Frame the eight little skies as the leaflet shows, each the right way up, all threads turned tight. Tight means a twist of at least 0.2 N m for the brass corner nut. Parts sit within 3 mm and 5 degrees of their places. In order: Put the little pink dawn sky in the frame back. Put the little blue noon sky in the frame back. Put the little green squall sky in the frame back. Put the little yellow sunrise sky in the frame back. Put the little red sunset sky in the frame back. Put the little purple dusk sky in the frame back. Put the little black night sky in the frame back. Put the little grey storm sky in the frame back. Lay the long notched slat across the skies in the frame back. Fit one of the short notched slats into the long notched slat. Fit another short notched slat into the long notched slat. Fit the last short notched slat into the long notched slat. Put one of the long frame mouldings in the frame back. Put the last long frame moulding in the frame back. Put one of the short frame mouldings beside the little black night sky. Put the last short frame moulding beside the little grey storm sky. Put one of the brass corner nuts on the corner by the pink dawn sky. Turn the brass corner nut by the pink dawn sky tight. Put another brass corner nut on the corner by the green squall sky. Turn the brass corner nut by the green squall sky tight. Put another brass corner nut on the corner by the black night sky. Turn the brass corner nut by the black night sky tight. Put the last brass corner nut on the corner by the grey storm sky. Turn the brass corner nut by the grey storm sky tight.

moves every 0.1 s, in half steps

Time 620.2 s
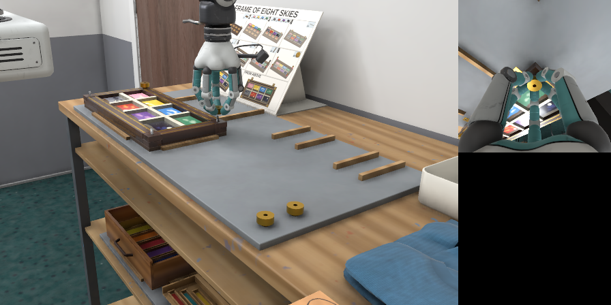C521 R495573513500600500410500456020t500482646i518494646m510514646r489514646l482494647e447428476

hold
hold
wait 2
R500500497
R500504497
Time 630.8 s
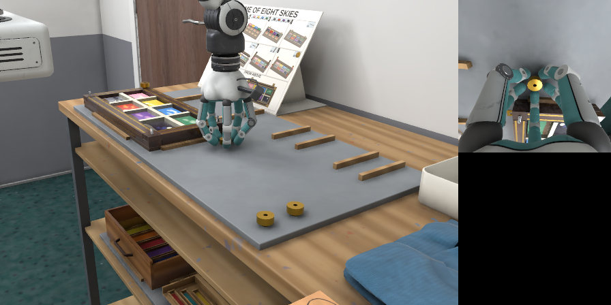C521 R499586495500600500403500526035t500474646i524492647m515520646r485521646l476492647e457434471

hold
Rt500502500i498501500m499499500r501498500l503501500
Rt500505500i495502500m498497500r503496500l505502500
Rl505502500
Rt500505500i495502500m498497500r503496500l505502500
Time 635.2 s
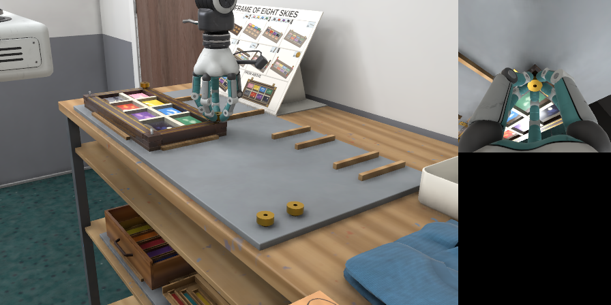C521 R495577513501600500410500456021t500482646i517495647m510516646r489516647l483495647e449430477

R500500497500586500500t500519489i473510481m485479484r516477482l528507481
R500500497500604500500
R500500497500604500500
R500500497500604500500
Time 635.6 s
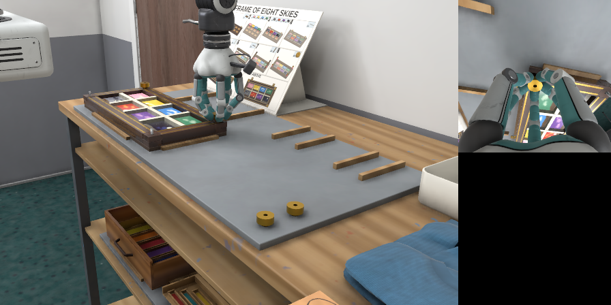C521 R495577513500600500403500524020t500483646i517494647m511515646r489515646l484496647e449430477

R500500497500604500500
R500500497500606500500
R500500497500606500500
R500500497500604500500
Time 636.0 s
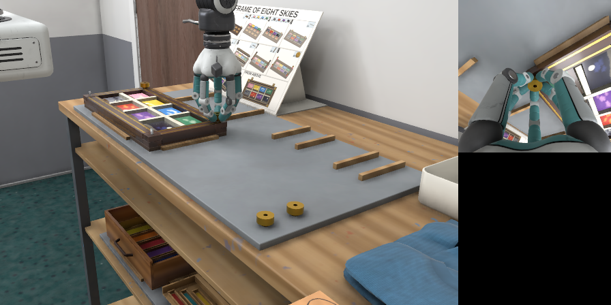C521 R495577513500600499448500586020t500483646i517494647m511515646r489515646l484496647e449431477

R499500499500604500500
R499500499500604500500
R499500499500604500500r517478483l528505482
R499500499500604500500
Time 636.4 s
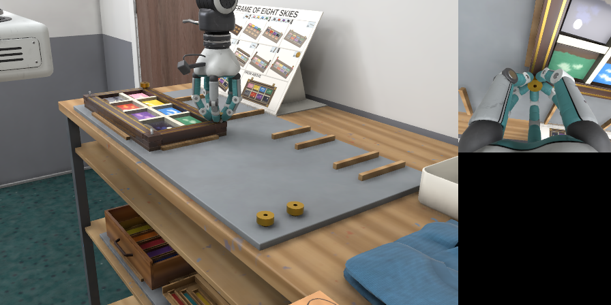C521 R495577513500600499523501597020t500483646i517494647m511515646r489515646l484496647e449431477

R499500499501606499500
R499500499501606499500
R499500499500604500500
R499500499500604500500
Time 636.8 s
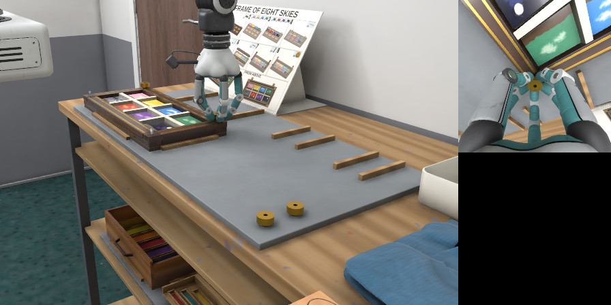C521 R495577513500600500585500553020t500483646i517494647m511515646r489515646l484495647e449430477

R499500499500604500500
R500500500501604499500
R500500500501604499500i474511482r518479483
R500500500501604499500
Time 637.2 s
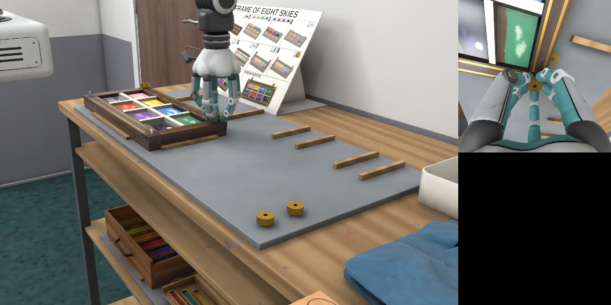C521 R494577513500600500598500478020t500483646i517494647m510515646r489515646l484495647e449430477

R500500500501606499500
R500500500501606499500
R501500499501604501500
R501500499501604501500
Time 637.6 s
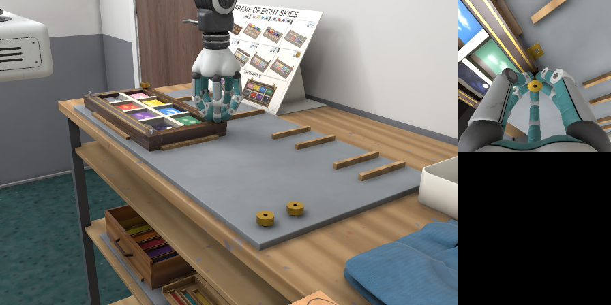C521 R494577513500600500554500416020t500483646i517494647m510515646r489515647l484495647e449430477

R501500499501604499500
R501500499500604497500
R501500499500604500500t500510494i485507491m491488492r510487491l517503491
R501500499500604500500t500501499i498501499m499499499r501499499l502500499
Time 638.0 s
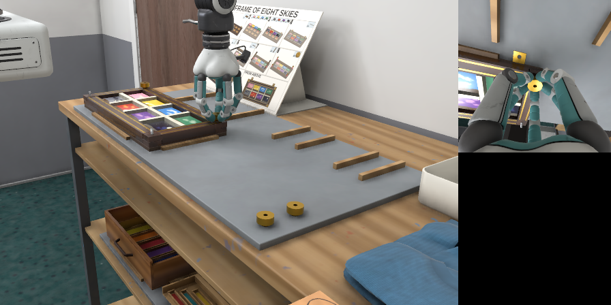C521 R495577513500600500479500402020t500483646i517494647m511515646r489515647l484495647e449430477

R501500499500596500500t500499500i501500500m500501500r500501500l499500500
R501500499500558500500
Rt500499500m500500499r500500499l500499500
R500500497t500499500i501500500r499500500l500499500
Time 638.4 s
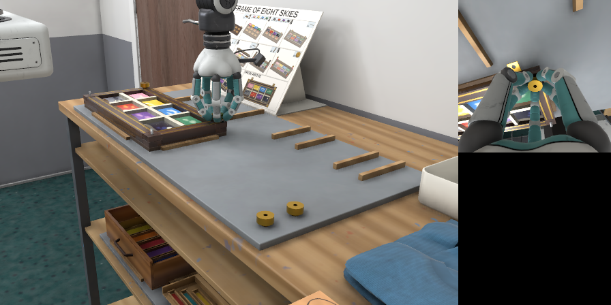C521 R495577513500600500439500421024t500481646i519494647m512517646r488518647l481496647e449431477

R500500497501500499500t500495500i504499500m502503500r497502500l497497500
Rt500495500i506498499m504505500r497503499l494496499
Rm504505501r497503499l494496499
Ri502499500m502502501r499501500l497499499
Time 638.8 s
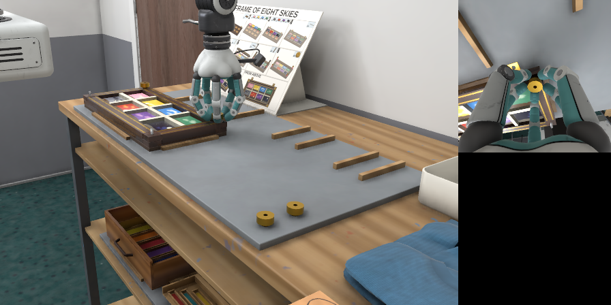C521 R495577513501600500438501421033t500476646i523492646m515520646r486520646l477492647e449431477

R497498497500490500500t500499500l499500500
R499498499500452500500m499498500
R499498499500414500500l501500500
R500498497500398500500m499499500
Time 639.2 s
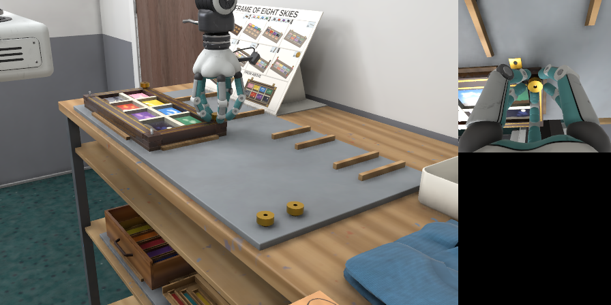C521 R495577513501600500468500405034t500476646i523492647m515520646r485520647l476492647e449431477

R498498496500396500500
R498498496500396500500
R500498497500396500500
R500498497500396500500
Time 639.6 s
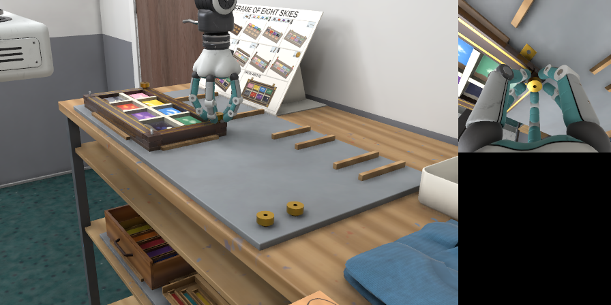C521 R495577513501600500544500410033t500476646i523492647m514520647r485520647l477492646e449430477

R500498497500396500500
R498498496500396500500
R500498497500396500500
R500498497499396501500
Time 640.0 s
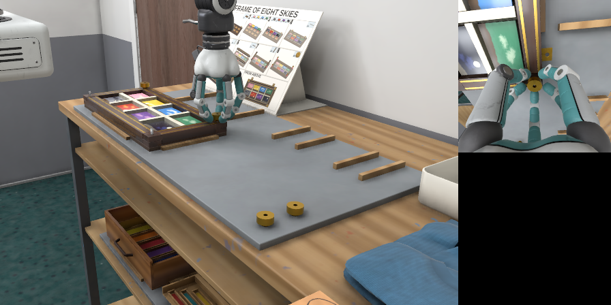C521 R495577513500600500594500467033t500476646i523492647m514520647r485520647l477492646e449430477

R500498497499396501500
R500498497500396500500
R500498497501396501500
R500498497500396500500
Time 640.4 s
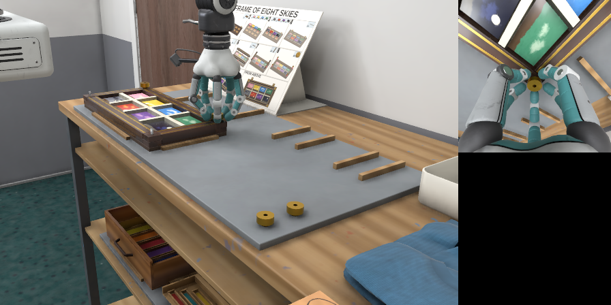C521 R495577513500600500591500542033t500476646i523492647m514520647r485520647l477492646e449431477

R500498497500396500500
R499498499500396500500
R500498497500396500500
R500498497500396500500
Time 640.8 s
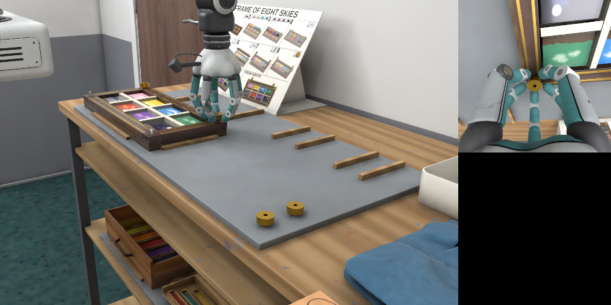C521 R495577513500600500535500594033t500476646i523492647m514520647r485520647l477492646e449431477

R500498497500396500500
R500498497500396500500
R499498499500396500500
R499498499500394500500
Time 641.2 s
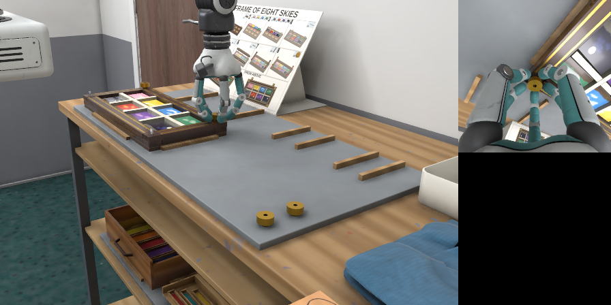C521 R495577513500600500459501591033t500476646i523492647m514520647r485520647l477492646e449430477

R500498497501394501500
R500498497501396501500
R500498497500396500500
R499498499500396500500
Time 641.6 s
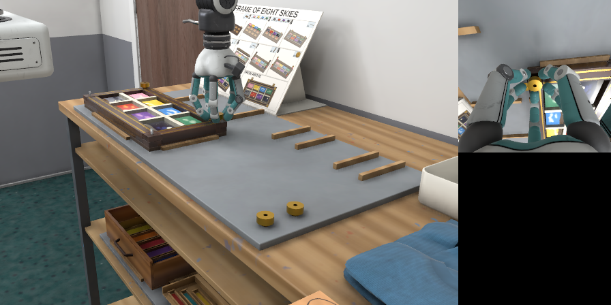C521 R495577513500600500406500535033t500476646i523492647m514520647r485520647l477492646e449430477

R499498499500396500500t500503500i496502500m498497500r502497500l503501500
R500498497500396500500t500505500i495502500m497496500r503496500l504502500
R500498497500408500500i495502500m497496500r503496500l504502500
R500498497500448500500t500505500i494502500m497496500r504496500l505502500
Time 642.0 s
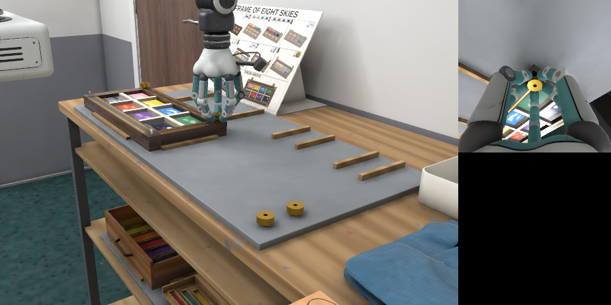C521 R495577513500600499407500463026t500479647i520494647m512517647r487517647l480494647e449430477

Rt500503500i494502500m497495500r504496500l505501500
Rt500499500i499500500m500499500r502497500l505501500
Rt500505497i492502495m496493495r505493495l507502496
R500500497503512500500t500513493i482506488m490484489r511485489l516505490
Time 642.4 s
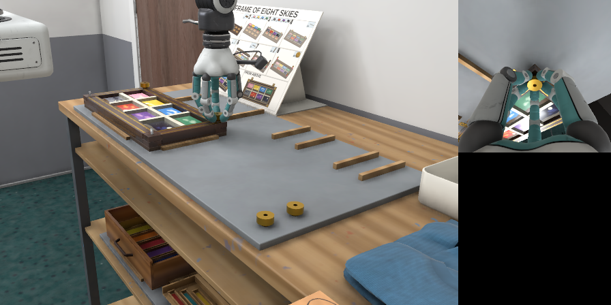C521 R495577513500600499410500456023t500480647i518494648m511516647r489515648l482494647e449430477

R500500497501550499500t500518490i476508484m486480485r514481485l521507485
R500498497500588500500t500514493i480507488m489484489r511484489l517506489
R500496497500602500500t500514492i479507487m489483488r511483488l518506489
R500496497500604500500t500516491i477508485m487480486r512481486l520507487
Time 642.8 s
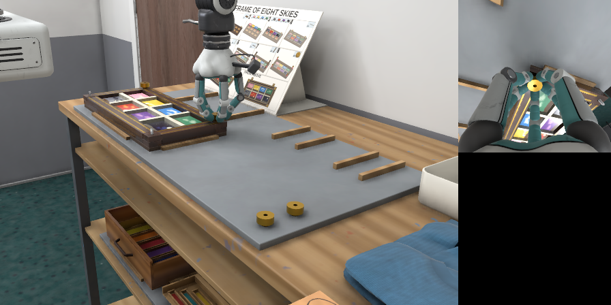C521 R495577513500600500400500509020t500482646i517494647m510515646r490515646l484495646e449430477

R500496497500604500500t500518490i474508483m486478484r514479484l522508485
R500496497500606500500t500518489i473509482m485477483r514478483l523508484
R500496497501606499500
R500496497501604499500m486477483
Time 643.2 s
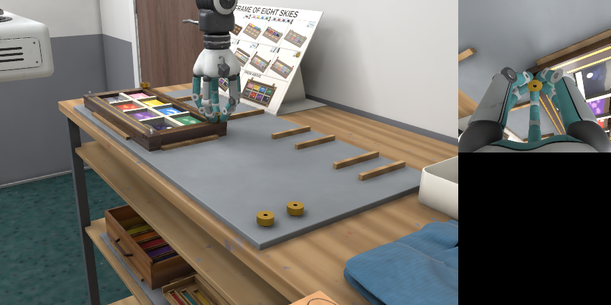C521 R495577513500600500436500577020t500482646i517495646m510515646r490514646l484494646e449430477

R500496497500604500500
R499496499500604500500
R499496499500604500500
R499496499500604500500
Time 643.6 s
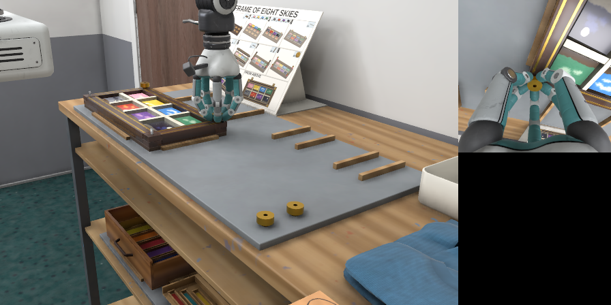C521 R495577513500600500508500600020t500482646i517495646m509515646r490514646l484494646e449431477

R499496499501606499500m487477483l523510484
R499496499501606499500
R499496499500604500500
R499496499500604500500
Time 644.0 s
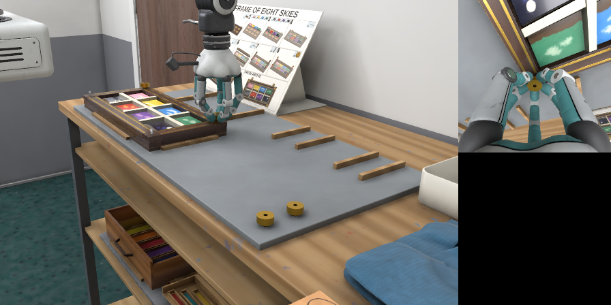C521 R495577513500600500576500565020t500482646i517495646m510515646r490514646l484494646e449431477

R499496499500604500500
R500496500501604499500
R500496500501604499500
R500496500500604500500i474508482m488476483l523510484
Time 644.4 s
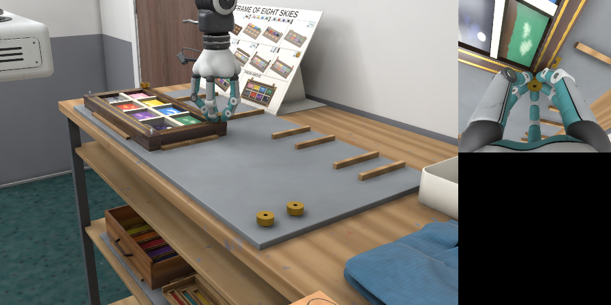C521 R495577513500600500600500493020t500482646i517495646m510515646r490514646l484494646e449431477

R501496499500606500500
R501496499501606499500
R500496500501604499500
R500496500500604500500
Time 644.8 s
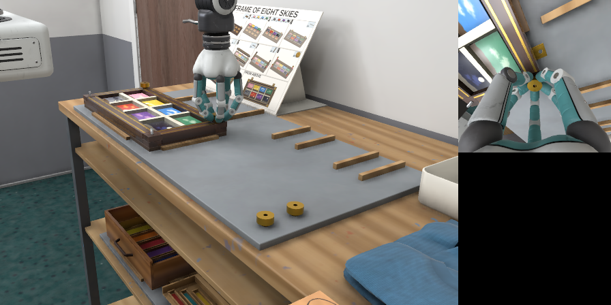C521 R495577513500600500566500425020t500482646i517494646m510515646r490515646l484495646e449431477

R501496499500604500500
R501496499500604500500
R501496499501604499500t500517490i475509483m488478484r513479484l522508485
R501496499501606499500t500509496i487504494m494489494r507489494l511504494
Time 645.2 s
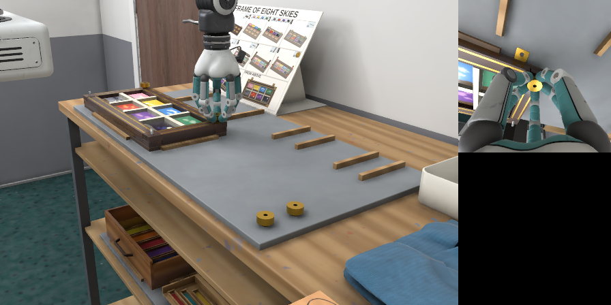C521 R495577513500600500495500400020t500482646i517494646m510515646r490515646l484495646e449431477

R501496499500606500500t500499500i499500500m500499500r500499500l501500500
R501496499500588500500i501500500m501500500r500501500l499500500
R500498497500548500500m500500499r500500499
Rt500500499i501500499m500500499r500500499l500500499
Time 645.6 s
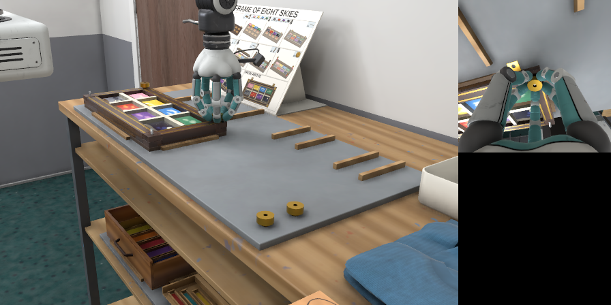C521 R495577513500600500439500421024t500480646i518493647m512517647r489517647l481495647e449431477

Rt500499499i501500499m500501499r499500499l499499499
Rt500496499i504499499m502503499r497502499l497498499
Rt500496500i503499500l497498500
R500498497500488500500t500498500
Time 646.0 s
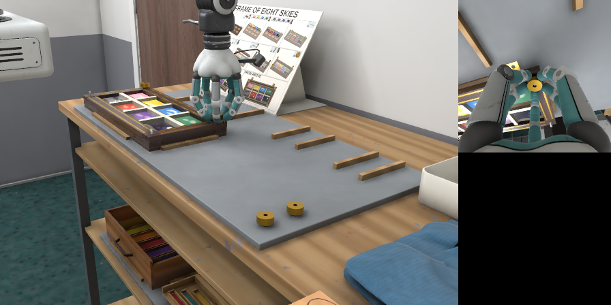C521 R495577513500600500439500421029t500477646i521493646m513519646r487518646l479494646e449431477

R500498497500448500500t500499501i502499501m501501501
R499498499500412500500i502500500r499501501l499500501
R499498499500398500500m501500501l499500501
R500498497500396500500
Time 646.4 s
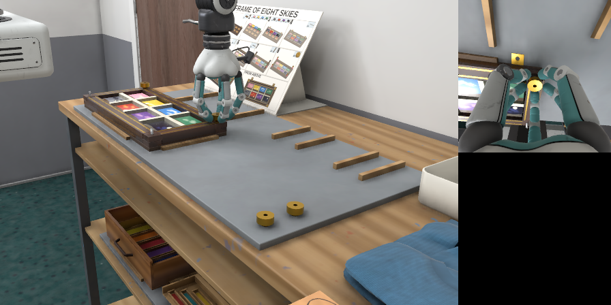C521 R495577513500600500488500401032t500476646i523493646m514520647r486520647l478493647e449431477

R500498497500396500500
R500498497501396501500l499500500
R500498497501396501500
R500498497500396500500
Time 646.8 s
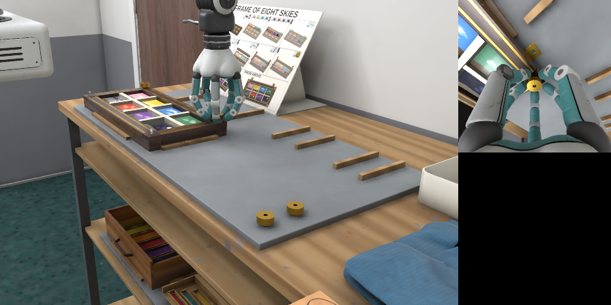C521 R495577513500600500561500421033t500476646i523493646m514520647r486520647l477493647e449431477

R500498497500396500500
R500498497500396500500
R500498497500396500500
R499498499500396500500
